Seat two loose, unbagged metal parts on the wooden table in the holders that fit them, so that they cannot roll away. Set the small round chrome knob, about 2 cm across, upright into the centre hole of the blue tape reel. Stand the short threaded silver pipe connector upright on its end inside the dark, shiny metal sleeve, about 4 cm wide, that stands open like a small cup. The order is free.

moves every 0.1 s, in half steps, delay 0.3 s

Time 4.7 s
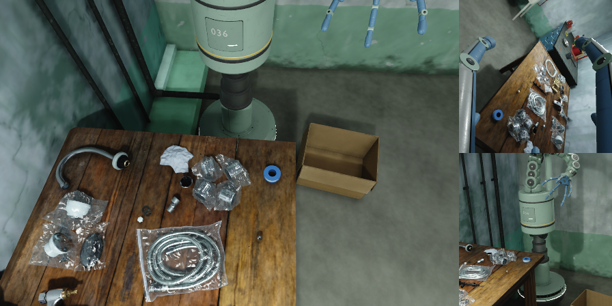C560 R566599386476544413403491522182t500400692i595469692m559581692r441581692l405469692e547530448

hold
R493506485502498493500t500506500i494502500m497495500r503495500l506502500e487492491
R477518462504496486500t500512500i489504500m493491500r507491500l511504500e461484473
R462526443506494479500t500511500i489503500m493491500r507491500l511503500e438486456
R459532438507492475500t500508500i490503500m494491500r506491500l510503500
R458534436507494475500t500506500i490503500m494491500r506491500l510503500
R457534432509496477500t500505500i490503500m494491500r506491500l510503500
R458538433510496478500t500506500i490503500m494491500r506491500l510503500
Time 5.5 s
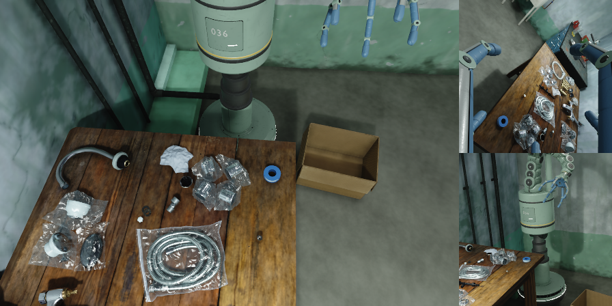C560 R561603377484548414402501519163t500412692i583473692m551571692r449571692l417473692e540528443

R457538434510496478500t500507500i490503500m494491500r506491500l510503500
R458540436509498479500t500508500i490503500m494491500r506491500l510503500
R459544435508500482500t500509500i489503500m493491500r507491500l511503500
R459546438510500484500t500509500i489503500m493491500r507491500l511503500
R458548439509500487500t500509500i489504500m493491500r507491500l511504500
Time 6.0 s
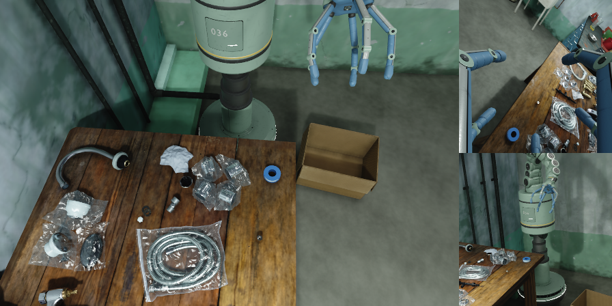C560 R551614360498556417403520516132t500423692i567478692m541556692r459556692l433478692e521529430

R459548440511500488500t500509500i489504500m493491500r507491500l511504500
R462550441512498490500t500509500i489504500m493490500r507490500l511504500
R460552442511498491500t500510500i489504500m493490500r507490500l511504500
R460554445512498492500t500510500i488504500m493490500r507490500l512504500
R463556445512498495500t500512500i488504500m493490500r507490500l512504500
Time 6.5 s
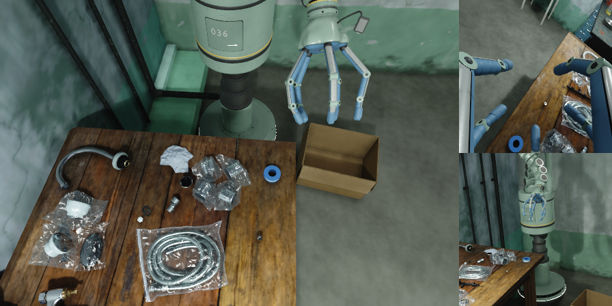C560 R540627344505563423407531520098t500438692i549484692m530542692r470542692l451484692e508535418

R463556445512496495500t500512500i495502500m497495500r503495500l505502500
R463556448510496496500t500512500i495502500m497496500r503496500l505502500
R463560448513494500500t500513500
R465560448513494502500t500505499i491503498m494492498r506492498l509503498
R465562451513494502500t500515496i477508493m486480493r514480493l523508493
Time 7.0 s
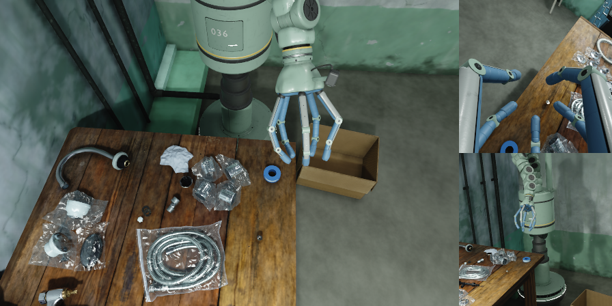C560 R530642329510571430408534521064t500457692i534489692m521529692r479529692l466489692e500544406

R465562454511494504500t500504499i496501499m498497499r502497499l504501499
R465560454511494506500t500500501i508497502m505507502r495507502l492497502
R473556463510496505500m509512504r491512504
R484540472505496503500t500497501
R486528478503498503500
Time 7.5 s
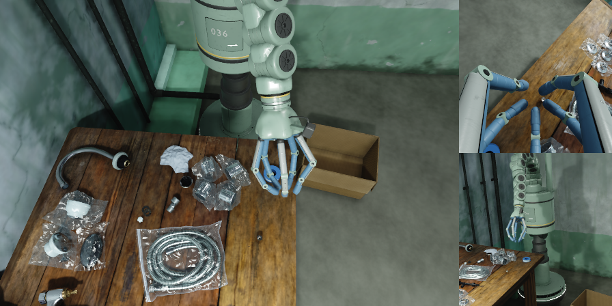C560 R521660317511579440406529520035t500472690i520493689m513517689r487517689l480493689e501553394

R489524478503498503500
R489528481505498503500
R489534481507498502500
R489540475508498503500
R482548470508498506500
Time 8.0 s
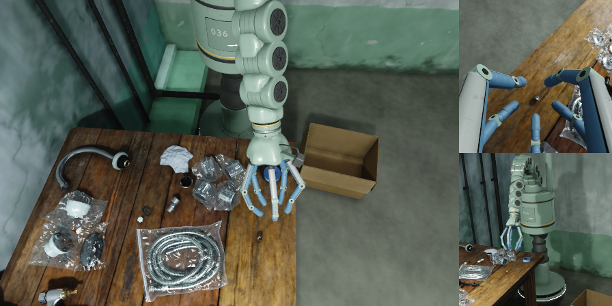C560 R516670310509583444405524520052t500467691i531490691m519526692r481526692l469490691e505562385

R480546467505498506500
R479550473505498506500
R482546476505498506500
R482538479505498506500
R488520489
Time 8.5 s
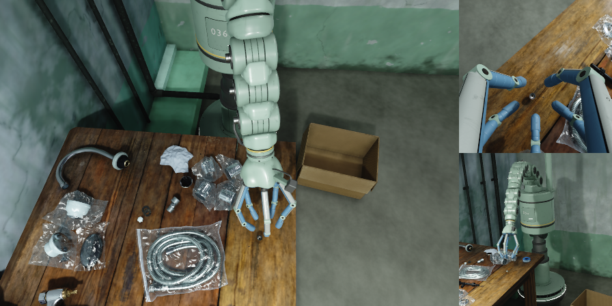C560 R511682304507587451404518519052t500467691i531490691m519526692r481526692l469490691e501574380

R497508497
hold
hold
R507518486t500502500i498501500m499498500r501498500l502501500
R510536475t500506499i493502499m495493498r505493498l507502499
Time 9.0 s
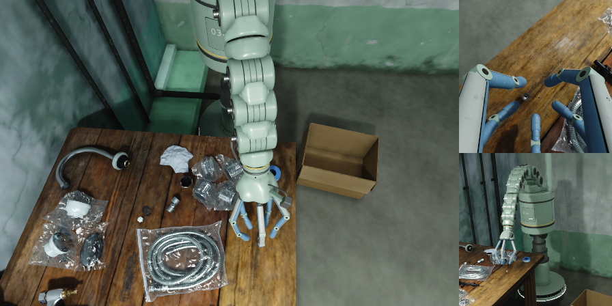C560 R508689301504588454403515519052t500467691i531490691m519526692r481526692l469490691e499584376

R507546478t500502500i499500500m499499500r501499500l501500500
R502546493i501500500
R500534497l498499501
R502526499
R500510497
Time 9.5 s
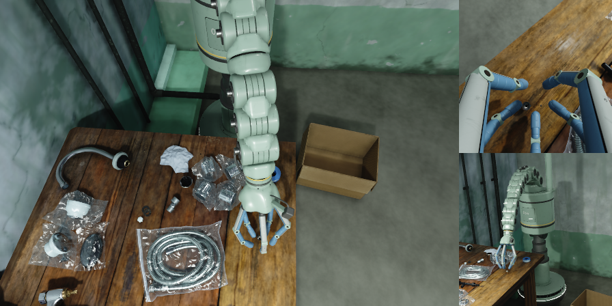C560 R509696297504589454403514519044t500471691i527491691m517523691r484523691l473491691e500593375

hold
hold
hold
hold
R502500499500498500500t500503500i498501501m498498500r502498500l503501500
Rt500508500i493502501m495493500r505493500l508503500
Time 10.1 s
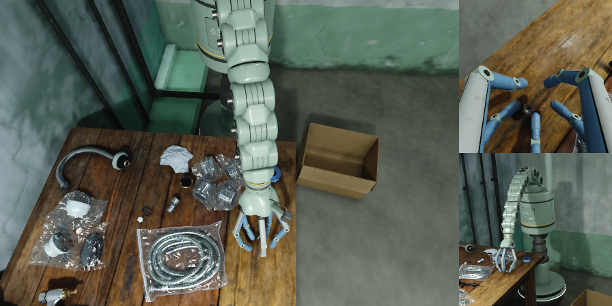C560 R509701297504588453403515519048t500470691i529491691m518524691r482524691l471491692e500599375

Rt500510500i490503500m494492500r506492500l505502500
Rt500505500i494502500m497496500r503496500l505502500
Ri498501499m499499499r501498499l503501499
Rt500501499i498501498m499498498r502497498l505502498
Rt500503499i496501498m498497499r503496498l506502498
Ri497501499m498497500r503496499
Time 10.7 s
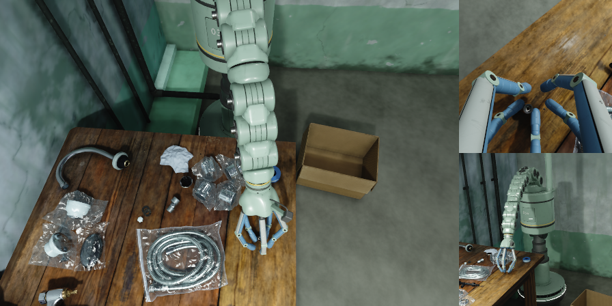C560 R510701297505588453403515518030t500480691i520493692m513517691r487518692l477493692e500599375

hold
hold
hold
hold
R500498500
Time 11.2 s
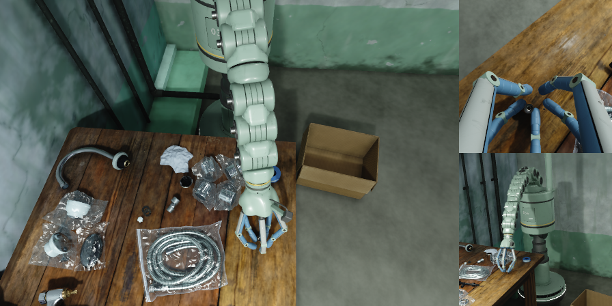C560 R509701297505588453403515518025t500482690i517495690m510514690r488517691l480493691e500599375

R500486500
R500472503
R502460511
R508458528500498500500
R517466557500496500500
R520478578503494500500
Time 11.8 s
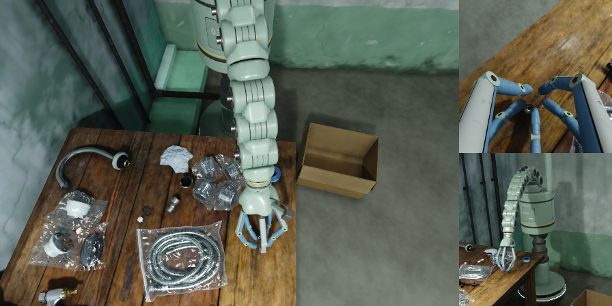C560 R509698297505588453403515518025t500482690i517495690m510514690r488517691l480493691e500596375

R520490584503494500500e508456540
R520496578503494500500e512472545
R517500581503494500500e518480551
R514500568e513492552
R513502549502496499500e505504549
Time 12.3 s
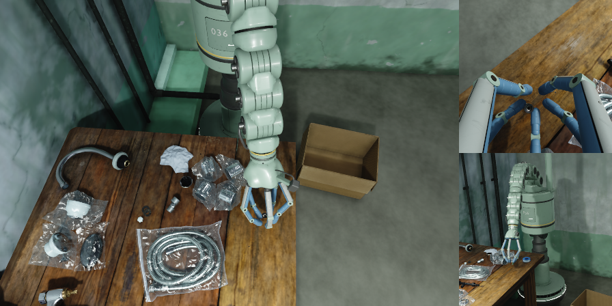C560 R513690311506588453402515514025t500482690i517495690m510514690r488517691l480493691e503579380

R516504549502494499500e506506553
R518504548502494499500e510506545
R514506538503496497500e514500528
R508504525e515496514
R507500520e522492510
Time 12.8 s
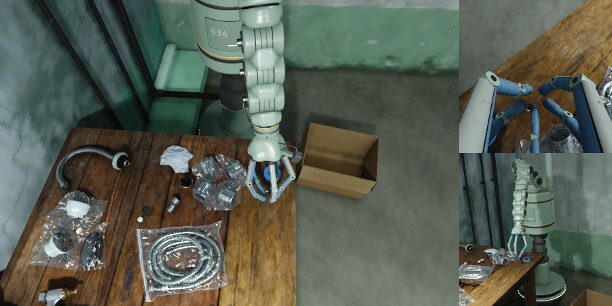C560 R517690328507588453401513511025t500482690i517495690m510514690r488517691l480493691e508577395

R506500522e525494510
R504500520500498500500e523494509
R506500522e526494509
R507500520500498500500e526494509
R509504532e534496515
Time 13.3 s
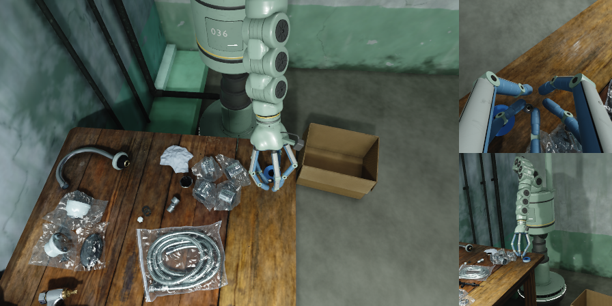C560 R519690336509588454401514509025t500482690i517495690m510514690r488517691l480493691e512576400

R512506545500498500500e545500527
R511512543500496500500e537506524
R507518526e515512505
R499520511
R503510503
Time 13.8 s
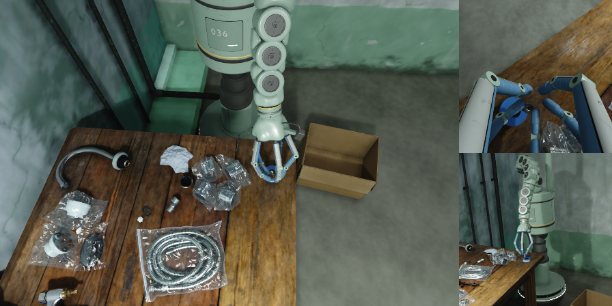C560 R521691344510588454401515507025t500482690i517495690m510514690r488517691l480493691e521576405

R501502502
hold
hold
R500502500
R500508500
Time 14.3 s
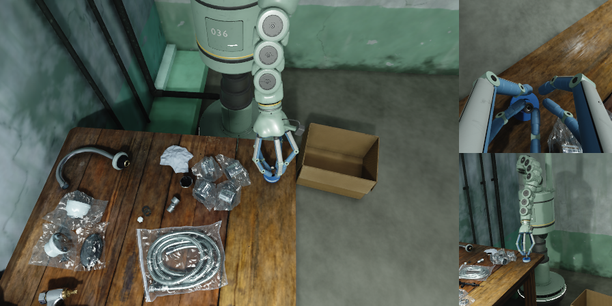C560 R522694348511588454401515505025t500482690i517495690m510514690r488517691l480493691e523578407

R500512500
R500514500
R498514501
R498514501
R500514500
R502512499
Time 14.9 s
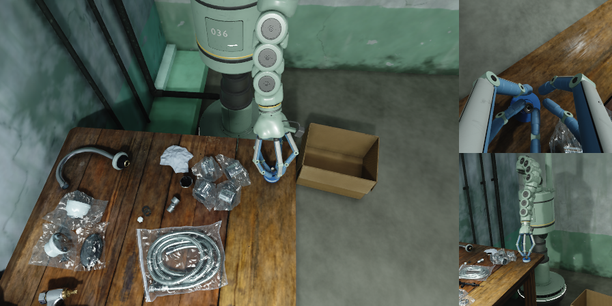C560 R522696348511588454401515505025t500482690i517495690m510514690r488517691l480493691e522580406

R502508499
R500502497500500500500
hold
R502500499
hold
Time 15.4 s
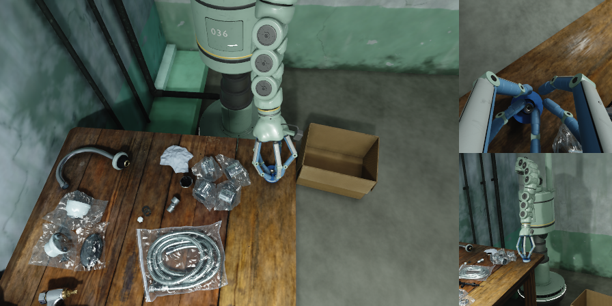C560 R522700348511588454401515506025t500482690i517495690m510514690r488517691l480493691e520582405

hold
R500498500r502497499
Rt500496500i504499501m502503500r500500499l500500499
R500496500t500489501i510497502m507509501r496506500l493498500
R500494500t500486501i514495501m509512501r493509500l489496500
R500488500t500489501i511496501m507510501r493509501l490497501
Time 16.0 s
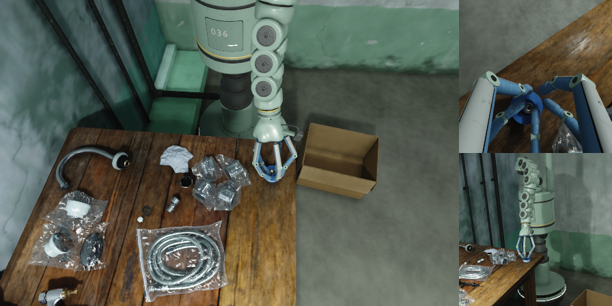C560 R522700348510588454401515506025t500482690i517495690m510514690r488517691l480493691e520582404

R499482498r496505500
R492468497502506493500
R485454497505512488500
R478442493507518481500
R464438489510522478500
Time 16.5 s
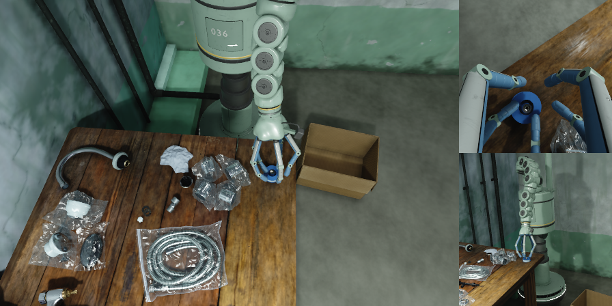C560 R522697347511588454401515505054t500466692i531490691m519527692r480527692l468490692e521580404

R440446480510524478500
R423462472513526481500
R409478468514528485500
R399484463512530490500
R384490458513534494500
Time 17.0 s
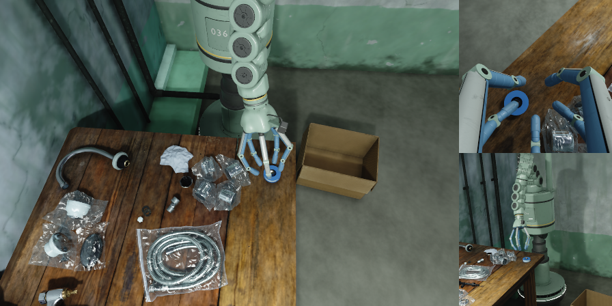C560 R514683345519588457408530523055t500466692i532490692m520527692r480527691l468490692e506563395

R377492456513534497500
R380496459513536500500
R385500465513536502500
R399504466510534505500
R405508463509534511500
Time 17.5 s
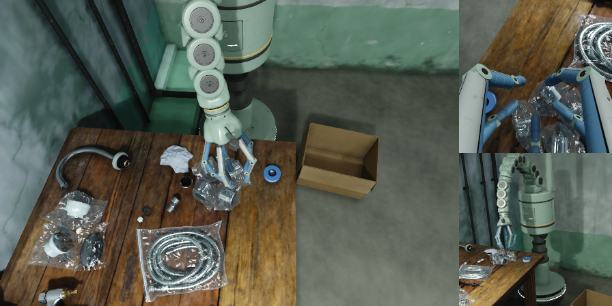C560 R490679336517591462419535548055t500466692i532490692m520527692r480527691l468490692e481560389

R403510462509534513500
R403514462507534515500
R413524467504532517500
R427532471504530520500
R445540479503526521500
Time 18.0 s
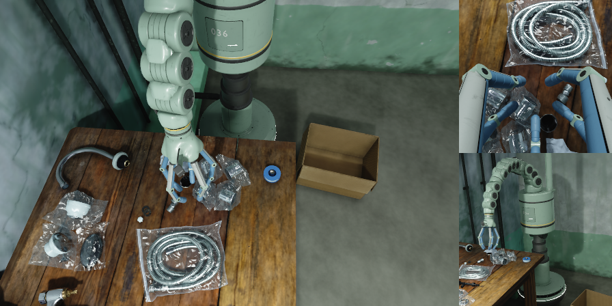C560 R461680327500595470437523574055t500466692i532490692m520527692r480527691l468490692e468567386

R464548486501520520500
R482534494499512514500
hold
hold
hold
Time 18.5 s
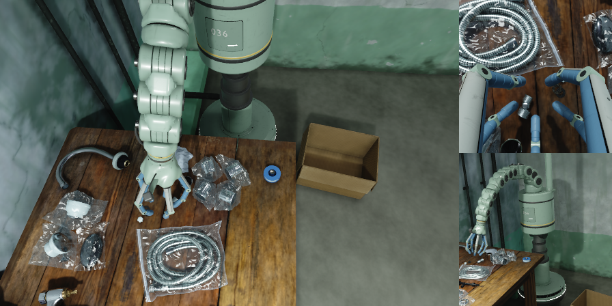C560 R442689320478595477455511589055t500466692i532490692m520527692r480527691l468490692e465582379

R502500499
hold
R502500499
hold
hold
hold
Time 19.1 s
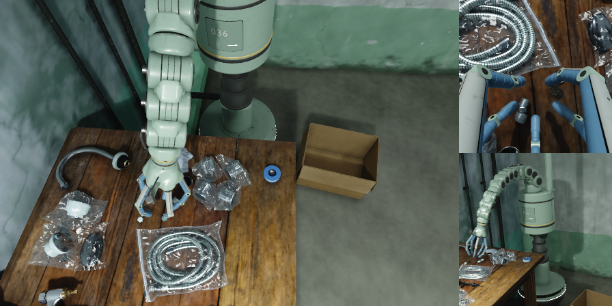C560 R441691320475594477456510589055t500466692i532490692m520527692r480527691l468490692e467584379

R501508502493490492500t500501500i499500500m499499500l501500500
R497518503488480486500t500506499i492503498m495493498r504494499l509503498
R492532507488482486500t500502500i498501500m499499500r501499500l502501500
R494542502491488489500t500505499i494502499m496495499r504495499l506502499
R498544501495492494500t500498500i503499501m502503501r499501501l497499501
R500536503
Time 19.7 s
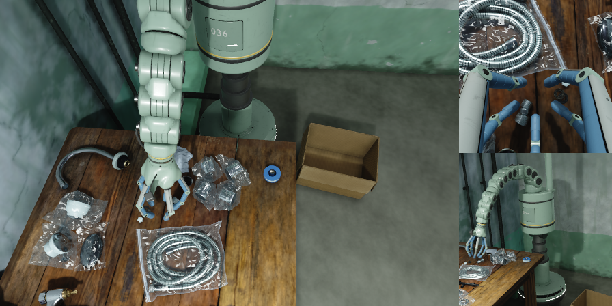C560 R441693320482594470450518585047t500470691i527491691m517523691r482525691l473491691e463583381

R501526502
R500518500
R499510498
hold
hold
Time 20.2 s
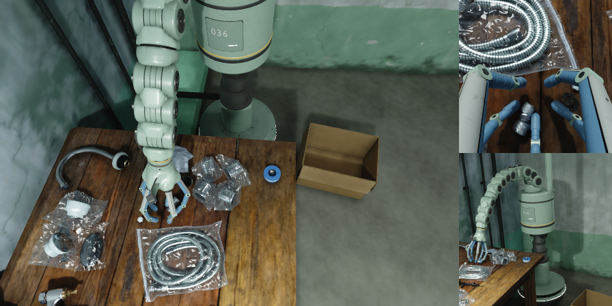C560 R441703320487593467447522582050t500468691i529490691m519526692r482525692l471490692e458591382

R500500500
Rt500502500i497501500m498498500r501498500l503501500
Rt500508500i495502500m497496500r503496500l505502500
Rt500504500m497496500l505502500
Rt500504500i495502500m497496500r503496500l505502500
Rt500500501i499500500m499499500r500499500l502500500
Rt500505499i494502498m496495498r504495498l507502498
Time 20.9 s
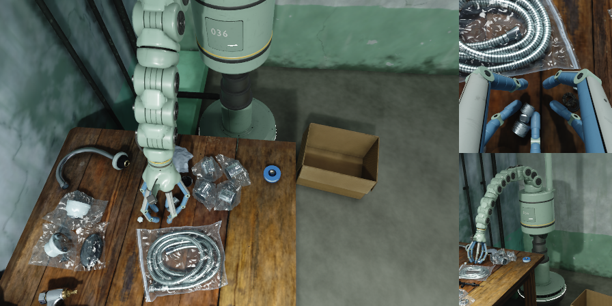C560 R441703320487593466446522582042t500473691i526492691m517523692r484522691l474492692e458592382

Rt500505498i494502497m496495497r504494497l507502497
Rt500506498i493502498m495494498r505493498l509503497
hold
hold
hold
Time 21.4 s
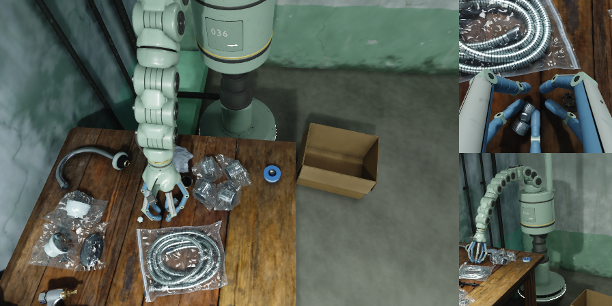C560 R441703320487593466447522582031t500479690i518494689m512516689r486520691l478493691e458592382

Rt500496502i506498502m503505502r501498500l499500501
hold
Rm503504502r502497500
R500500500500498500500
R497498500500486500500i500500501r503496499l502501500
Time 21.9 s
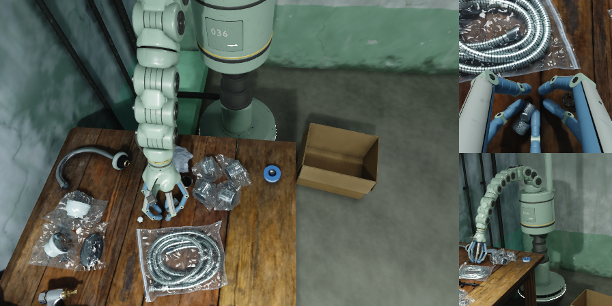C560 R441703320487593466447522582031t500479691i519494690m512516690r485520692l478493691e458592382

R496496501500474500500
R494496500500468500500l503501499
R496496501500466500500r503496499l504501499
R494498502500466500500
R494498502500466500500l504501499
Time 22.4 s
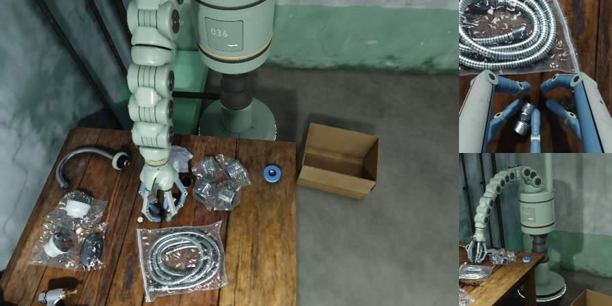C560 R441703320491593465437522574034t500477691i521493692m513518691r486519692l476492692e455593384

R497500500500466497500r503496498l505502498
R494502502500466497500
R493500498499466498500
R496506501500466500500l505502498e479524503
R494506500499466498500e480520496
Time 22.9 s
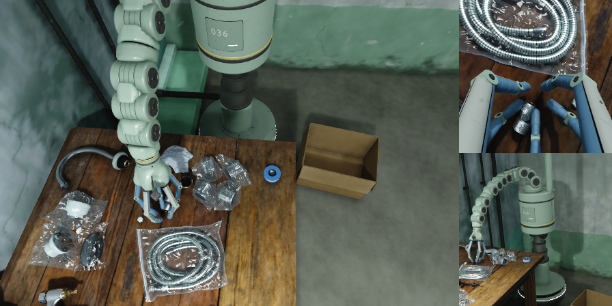C560 R440702320502593464417522551033t500477691i521493692m513518691r486519692l477493692e446597389

R494504500500470500500r503495498l506502499
R494502500500482500500l506502499
R501502502500492500500
Rl506502498
R499498498r504495498
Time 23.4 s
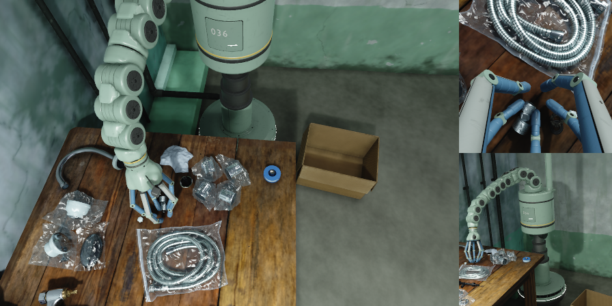C560 R439703320513593466406522525033t500477691i521493692m513518691r486519692l478493692e439604391

hold
Rl506502498
R500500500
Rr504494498e502488493
Rl507502498e504480486
Re507476483
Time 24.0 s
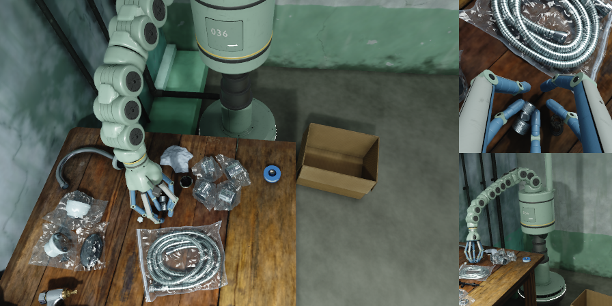C560 R440703320513593467405522523033t500477691i521493692m513518691r486519692l478493692e439605391

Re508478485
Re511480482
Rr505494498l507502497
Re514486485
hold
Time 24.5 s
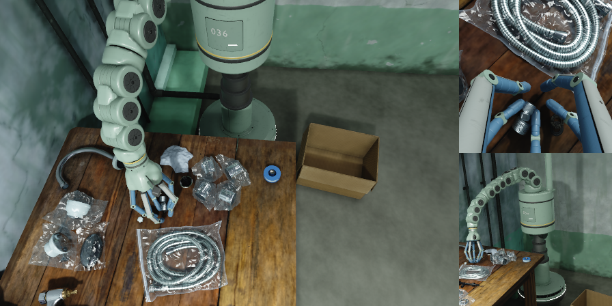C560 R439703320513593466405522523033t500477691i521493692m513518691r486519691l478493692e440601389

R502500499r505493498l507502498e514492488
Re518494487
R502500499
Re516500491
Re522502492
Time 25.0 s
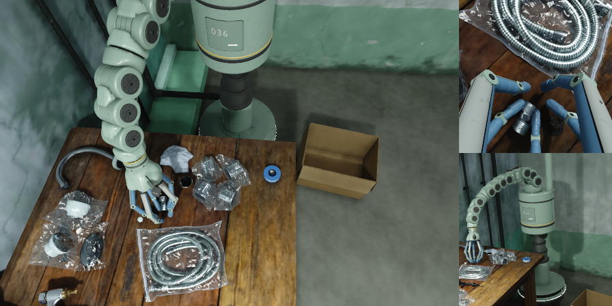C560 R440703320514593466405522523033t500477691i521493692m513518691r486519692l478493691e443598385

R502500499t500498500i502499499m501502500r504494497l505502498
R500498503t500492500i508497500m505506500r500500498l499500499e513502497
R500496503t500487500i513496500m508510500r496506498l491497499e509498498
R503494500t500488500i512496500m507510500r493509499l488496499
R497490500r493510500l488496500
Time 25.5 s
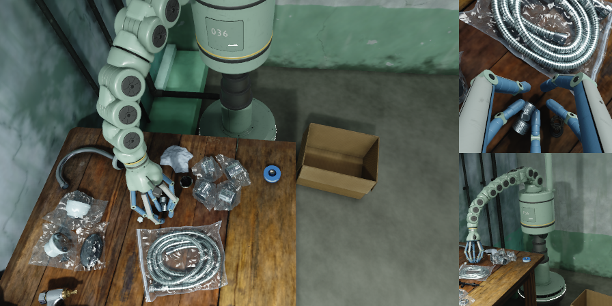C560 R440703319513593466405522523034t500477691i522493692m514519691r486519692l478493691e447598384

R498480501r495506501l493498501
R501472504496500501500r498503501
R499474511488500505500l500500501
R502484517481500506500
R501490520478500508500
